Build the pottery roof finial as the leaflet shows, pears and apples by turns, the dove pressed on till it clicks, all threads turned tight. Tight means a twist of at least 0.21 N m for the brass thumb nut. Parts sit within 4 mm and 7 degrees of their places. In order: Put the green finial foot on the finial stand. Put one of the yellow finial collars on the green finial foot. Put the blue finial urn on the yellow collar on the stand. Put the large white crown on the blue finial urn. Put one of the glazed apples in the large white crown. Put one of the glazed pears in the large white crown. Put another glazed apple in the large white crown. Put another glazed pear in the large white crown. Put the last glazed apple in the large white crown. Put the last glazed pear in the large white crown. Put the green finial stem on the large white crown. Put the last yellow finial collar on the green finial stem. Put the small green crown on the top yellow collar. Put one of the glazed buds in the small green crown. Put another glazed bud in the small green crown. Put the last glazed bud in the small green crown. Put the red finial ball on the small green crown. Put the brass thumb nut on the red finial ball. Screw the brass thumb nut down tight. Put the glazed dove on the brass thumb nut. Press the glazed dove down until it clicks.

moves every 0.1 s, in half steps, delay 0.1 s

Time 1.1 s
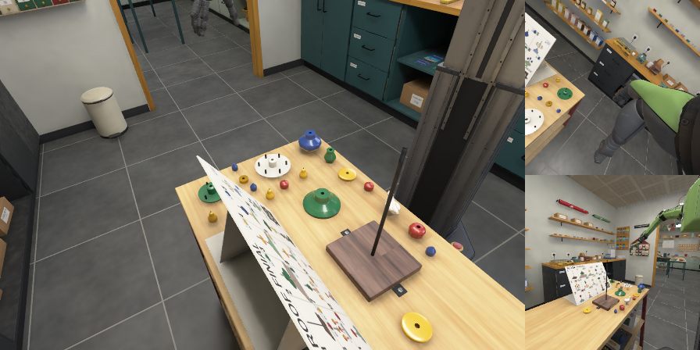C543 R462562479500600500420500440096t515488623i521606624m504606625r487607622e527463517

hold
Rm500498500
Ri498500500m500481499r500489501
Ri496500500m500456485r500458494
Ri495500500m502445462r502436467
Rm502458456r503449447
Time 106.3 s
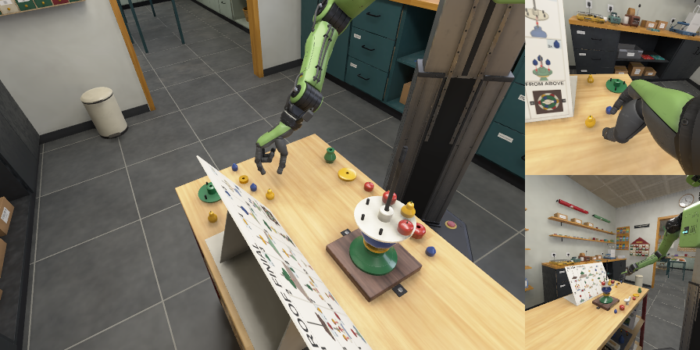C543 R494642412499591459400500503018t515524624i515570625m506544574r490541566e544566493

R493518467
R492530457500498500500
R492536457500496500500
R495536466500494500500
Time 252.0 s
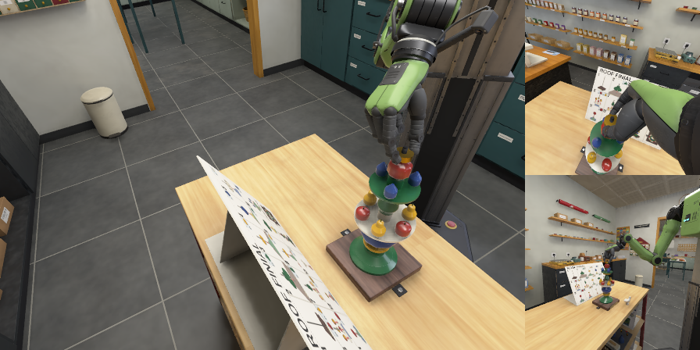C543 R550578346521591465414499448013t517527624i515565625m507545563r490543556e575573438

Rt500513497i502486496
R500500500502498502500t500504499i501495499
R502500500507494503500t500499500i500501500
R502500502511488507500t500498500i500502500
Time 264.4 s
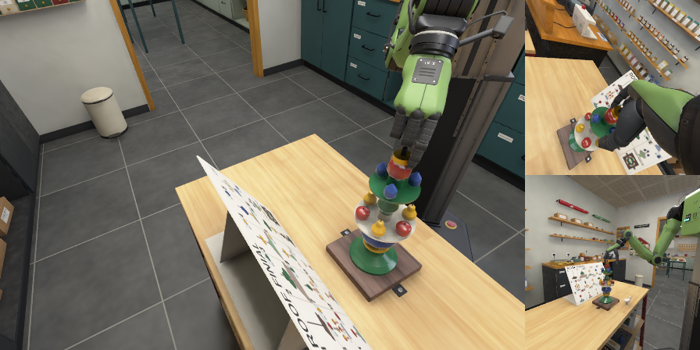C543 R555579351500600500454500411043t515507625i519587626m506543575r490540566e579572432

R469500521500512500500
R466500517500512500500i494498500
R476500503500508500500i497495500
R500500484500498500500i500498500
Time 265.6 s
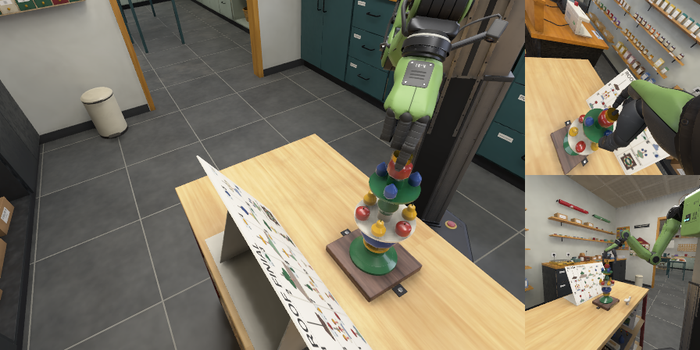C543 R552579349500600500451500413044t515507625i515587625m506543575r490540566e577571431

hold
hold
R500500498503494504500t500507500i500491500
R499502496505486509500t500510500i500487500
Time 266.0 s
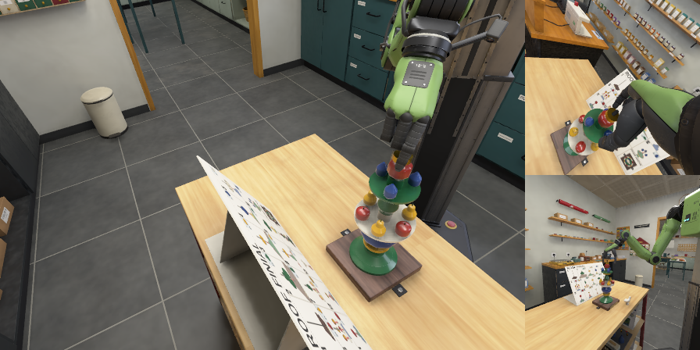C543 R552579349500600500451500413044t515507625i515587625m506543575r490540566e577571431

R501502494506480513500t500510500i500487500
R501502494506476515500t500509500i499500500
R501502496507472517500t500499500i501498500m500500499
R501500496507472517500t500503499i501492499m500500497r500500498
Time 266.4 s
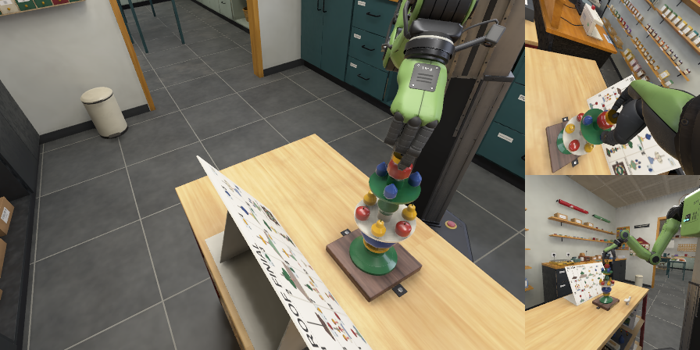C543 R551580348490599503466500406027t515518625i515577625m506543575r490540566e578571429

R501500494505472518500t501513497i502481497r500500497
R501502494503472518500t501516497i502481496m500500497
R503504495503474518500t501514497i502482496m500500497r500500497
R504502499503476518500t499493502i499504501m500500502r500500503
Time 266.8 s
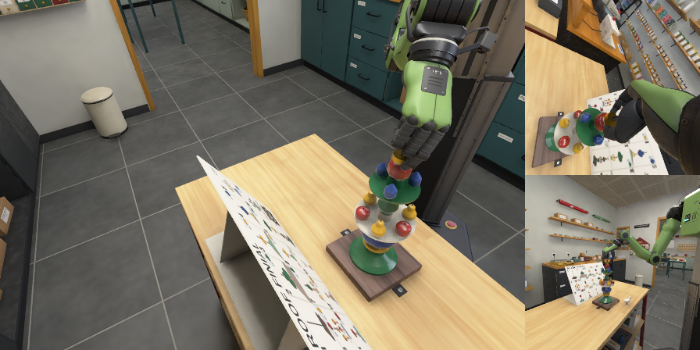C543 R550580346476597503486500401013t516528623i516568624m506543571r490541563e579571429

R504502499502480514500t498492502m500500502
R504502497502484512500t497491502i499506501m500500503
Rt499497500m500500502r500500501
Ri500500499
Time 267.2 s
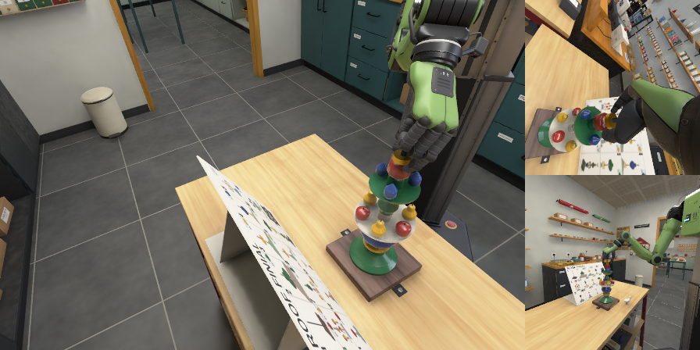C543 R551580346466594500500500400024t515520625i515573626m506543573r490540566e581571429

R502500500500500500500t500502500i500499500
hold
Rt500501500
hold
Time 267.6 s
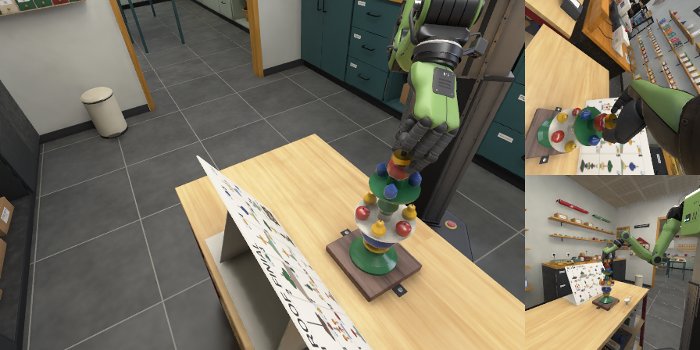C543 R551580346466594500500500400022t515521625i515573626m506543574r490540566e581571429

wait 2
R498500502t500504500i500495500
Ri500494500
Rt500504500i500494500
Rt500504500i500494500
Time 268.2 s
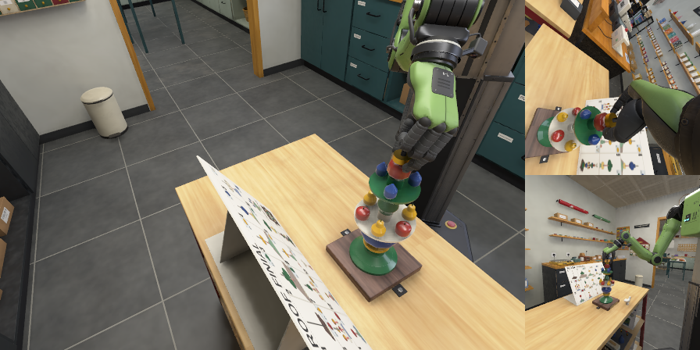C543 R550580346466594500500500400016t515525624i515569626m506543574r490540566e581571430

Rt500504500i500499500
Rt500507499i501491498
R498500502t502522493i504476491m500500498r500500497
Rt504536484i507463482m500500497
Rt505539482i508460479m500500497r500500497
Rt505539482i507460480m500500497r500500497
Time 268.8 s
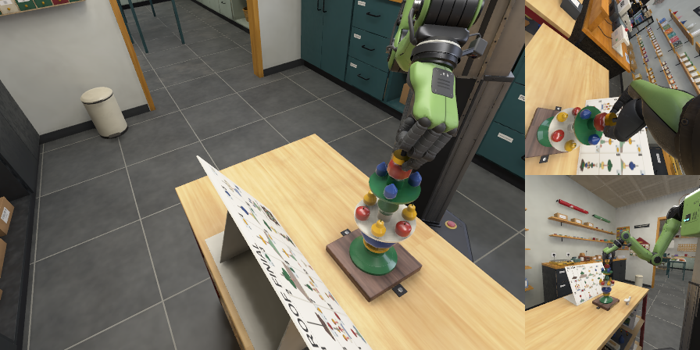C543 R550580346466594500500500400012t514528624i516566625m506543572r490540563e581571430

R498498500499508494500m500500497
R496498501499514490500m500500497r500500497
R496498499498520486500t507538482m500500497r500500497
R496498499498524484500
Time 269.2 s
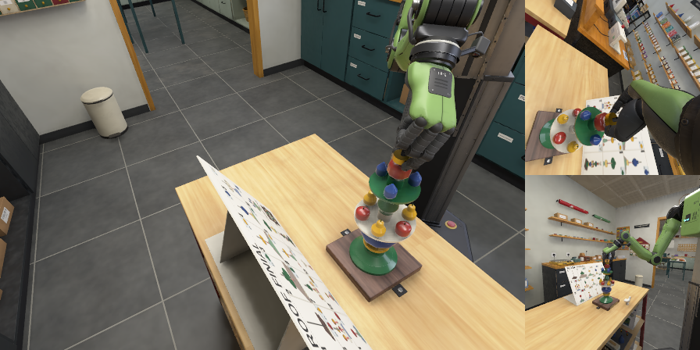C543 R550580346470595501494500400011t513529624i516566625m506543568r490541560e580571429

R494498499497526482500t508538482m500500497r500501497
R494498501497528482500
R496498499497528482500
R496498499496526484500m500501498r500501499
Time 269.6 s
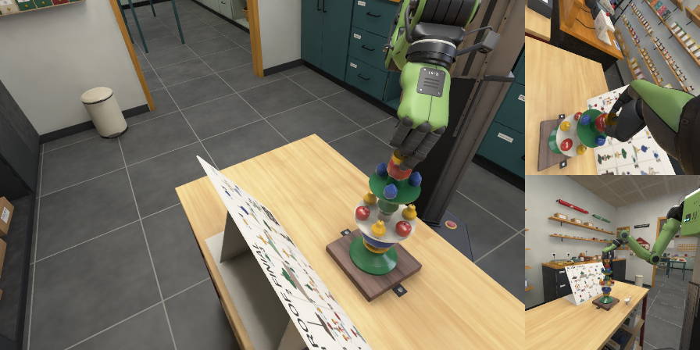C543 R550580346484599504475500403011t513529624i516566625m507543565r490541557e578570428

R496498501496522486500
R494498501497516490500t510539481r500501499
R494498501497510496500
R494498503
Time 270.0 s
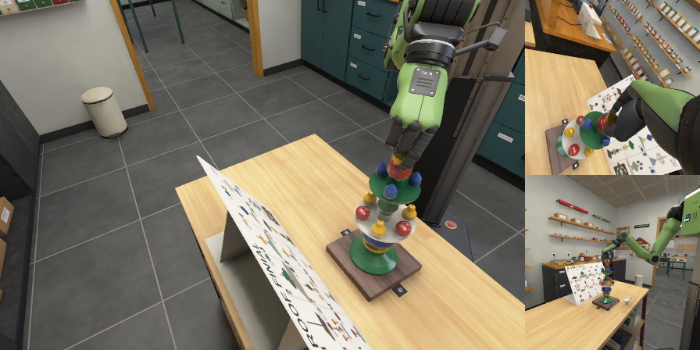C543 R551580346493600503461500408011t516529624i517565625m507544563r490542556e577570428

hold
Rt505537482m500501499
R494500503500502500500
R492500503499506496500
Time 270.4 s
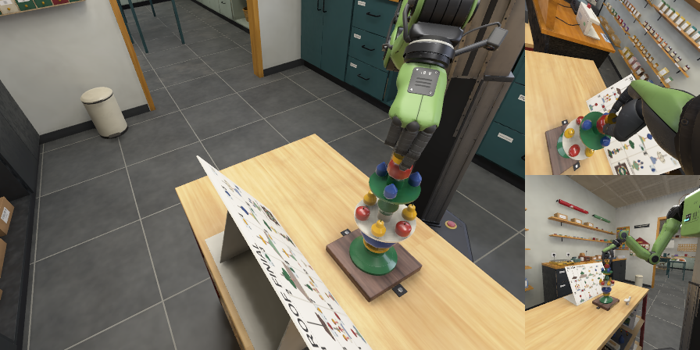C543 R551580346494600502460500408010t517530624i517565625m507545563r490543556e577570428

R493498505497512494500
R491500505495520491500
R489500508494524487500
R489500508492526487500
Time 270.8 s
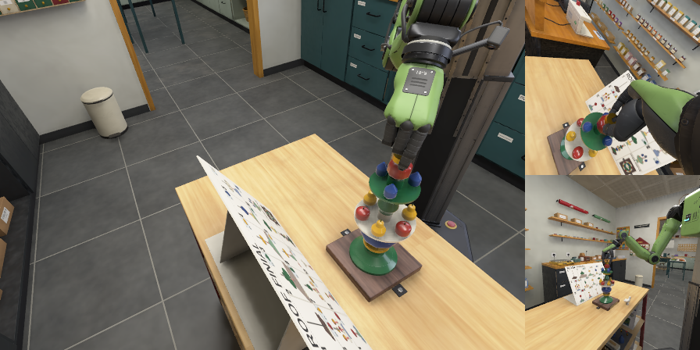C543 R550580346500600500451500413011t517530624i517565625m506545562r490543556e576570428

R487500510492526487500
R487500510490526487500
R488500512490524489500
R488500512493520491500
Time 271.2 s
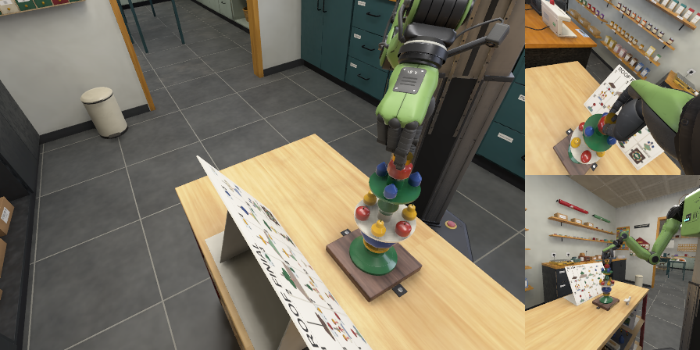C543 R550580346509599492436500423011t517529624i517565625m506545562r490543556e575570430

R488500512495516493500
hold
hold
hold
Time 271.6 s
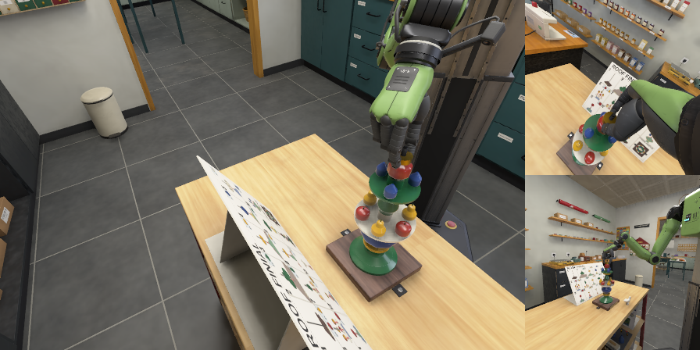C543 R549580347512598488429500429011t521529624i516565625m506545562r490543556e574571432

Rt499538482i507462480
R498500502500502500500
R496500503495506497500
R497498505493512493500
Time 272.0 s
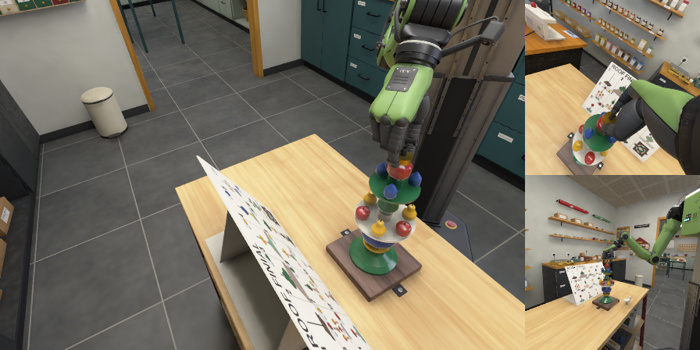C543 R549580347513598487428500430011t520529624i515564625m507545562r490543556e574571433

R498498502488518490500
R500498502486520488500
R500498502486518490500
R500498502489512492500
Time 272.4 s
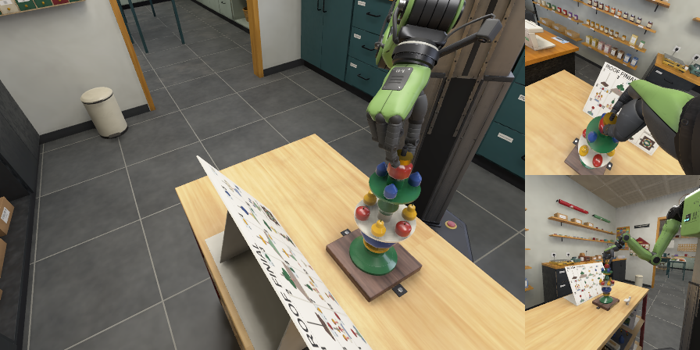C543 R550580346518596477420500440011t516529624i515564625m507545562r490543556e575572435

R500498500493508497500
R500498500
hold
R500498500500500500500
R500498500498500500500
R500498502495504497500
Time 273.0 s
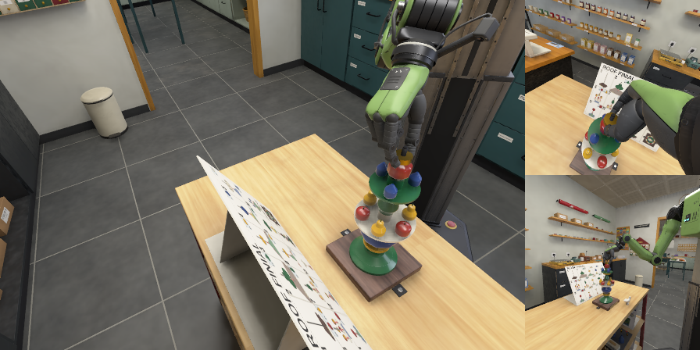C543 R550580346519594472418500443011t514529624i515565625m507545562r490543556e575572437

R500498502491510493500
R499500504485514492500
R499500504482516490500
R499500504485514492500
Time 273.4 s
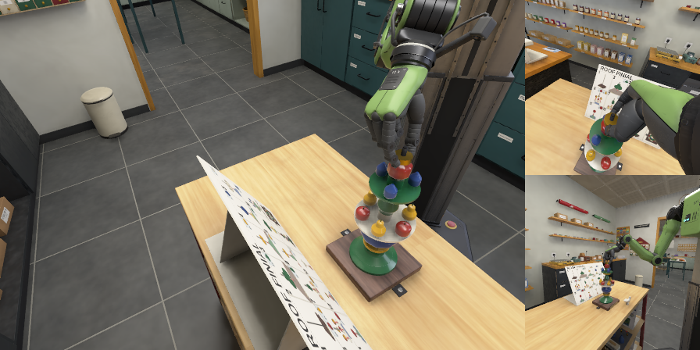C543 R550580346521591465414500449011t513529624i515565625m507545562r490543556e575573440

R499500504487510494500
R497500505493506497500
hold
hold
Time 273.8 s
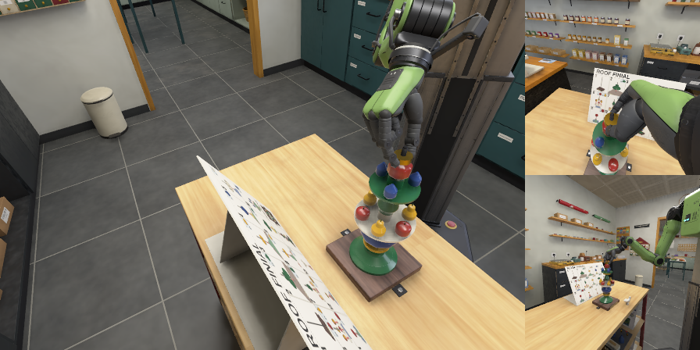C543 R550580346522587456411500455011t512529623i515565625m507545562r490543556e576574443

hold
Rt510537482
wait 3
Rt505520494i503479493
Rt499500500i500499500
Rt500499500i500501500
R498500502t500498500i500502500
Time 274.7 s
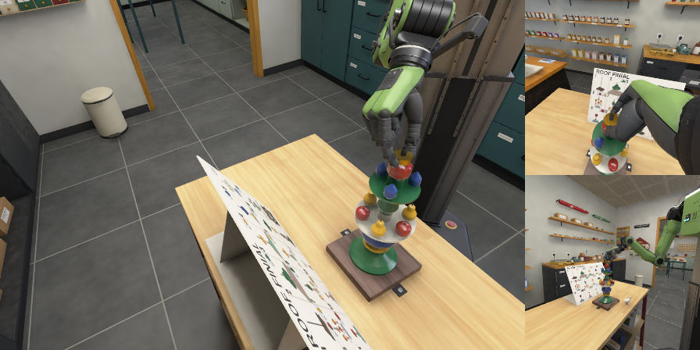C543 R550580346522587456411500455013t512528624i515566626m507545562r490543556e576574443

Rt500497500i500503500
R500500500t501493500i500507500m500499503r500499502
Rt502494500m500499506r500499505
Rt503496500i500502499r500499505
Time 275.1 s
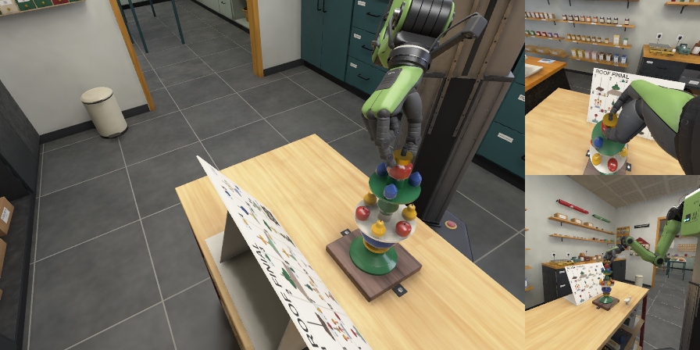C543 R549580347522587456411500455021t512523624i515571626m507545564r490542557e576574444

Rt502500501m500500506r500499506
Ri500499500m500500506r500499505
Rt501501500r500499505
hold
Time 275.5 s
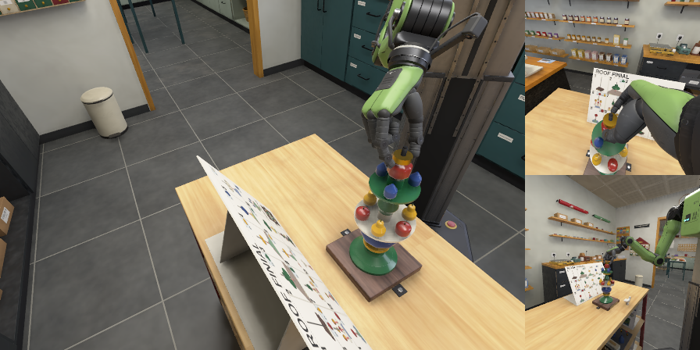C543 R550580347522587456411500455022t514521625i515572625m507544572r490541564e576574444

Rm500500502
hold
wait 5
R500498498507496503500
R499498496513488508500
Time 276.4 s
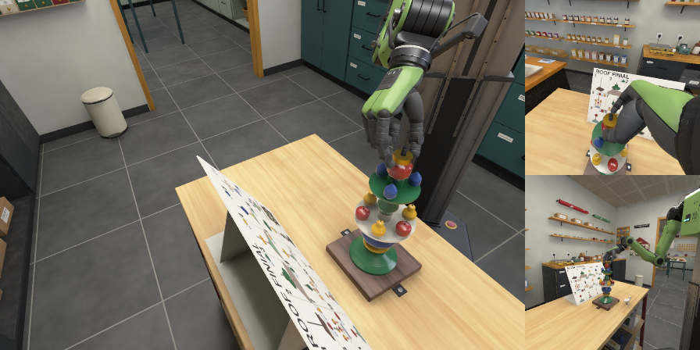C543 R550580347522587456411500455022t515521624i515573625m507544574r490540566e576574444

R501498494520482511500
R503498495522478513500
R501498496522474515500
R501498496520472515500
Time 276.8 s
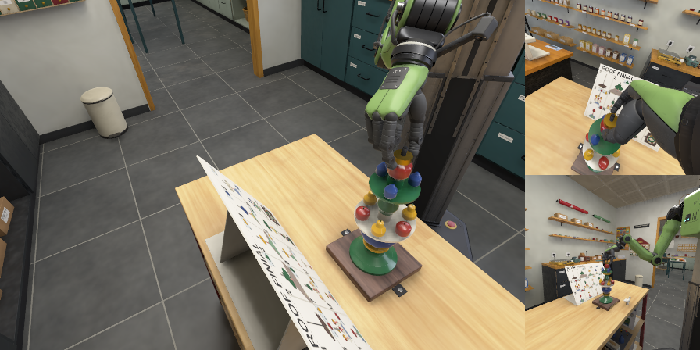C543 R550580346519594472418500443022t515521624i515572625m507544574r490540566e575573438

R501498496518472516500
R501500496518472516500
R503500495516470516500
R504498497514470516500
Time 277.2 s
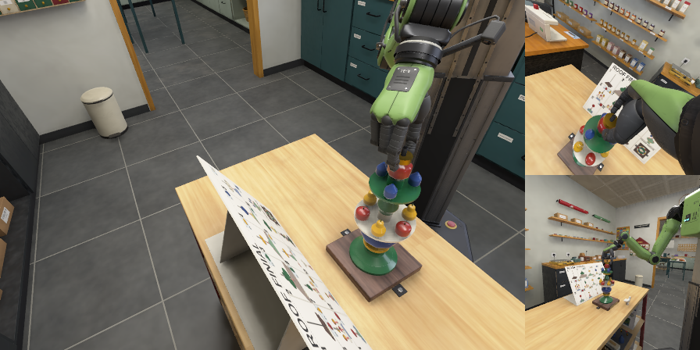C543 R550580346512599489432500427022t515521624i515573625m507544574r490540566e575571432

R506498497512468516500
R506500497511468519500
R504500497511468519500
R504500497508470517500
